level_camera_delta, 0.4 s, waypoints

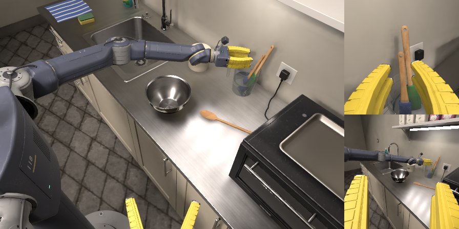R -24 568 203, 3 7 100, 100 9 -3, 110. L 344 756 926, 100 7 -2, -2 -1 -100, 37. Camera 943, 0 78 62, 100 1 0

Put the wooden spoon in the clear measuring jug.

R499500501500500500501 L440490460507509526498
